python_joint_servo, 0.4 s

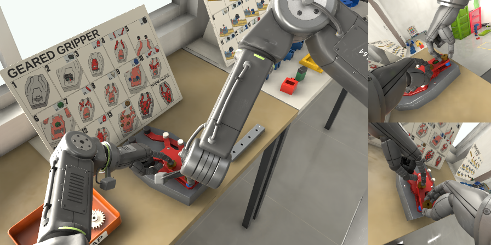R joints 121 2 -128 114 88 -78 152, 438 -42 78, 0 0 -100, 66 -75 -1, 16, tips 12 25 104, 20 53 105, 5 54 105, -8 35 47, -18 35 43. L joints 80 22 -92 64 137 -71 -65, 514 2 65, -32 -17 -93, 14 97 -22, 0, tips 27 -65 79, 24 -93 102, 4 -33 54, -8 -31 50, -19 -31 46. Torso joints 605. Base. Camera 199 316 701, 40 -56 -72, -80 -59 1
right.servo_j([2.106, 0.043, -2.242, 1.985, 1.530, -1.364, 2.649])
right.gripper.move(0.016)
right.move_thumb(0.012, 0.025, 0.104)
right.move_index(0.020, 0.053, 0.105)
right.move_middle(0.005, 0.054, 0.105)
right.move_ring(-0.008, 0.035, 0.047)
right.move_little(-0.018, 0.035, 0.043)
left.servo_j([1.400, 0.376, -1.600, 1.112, 2.389, -1.234, -1.139])
left.gripper.move(0.000)
left.move_thumb(0.027, -0.065, 0.079)
left.move_index(0.024, -0.093, 0.102)
left.move_middle(0.004, -0.033, 0.054)
left.move_ring(-0.008, -0.031, 0.050)
left.move_little(-0.019, -0.031, 0.046)
torso.move(0.605)
base.move(0.000, 0.000, 0.000)

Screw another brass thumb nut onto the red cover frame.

right.servo_j([2.120, 0.036, -2.256, 1.996, 1.518, -1.341, 2.635])
right.gripper.move(0.015)
right.move_middle(0.005, 0.055, 0.105)
left.servo_j([1.402, 0.373, -1.608, 1.111, 2.380, -1.232, -1.135])
left.move_index(0.021, -0.078, 0.106)
left.move_ring(-0.008, -0.032, 0.049)
left.move_little(-0.018, -0.031, 0.046)
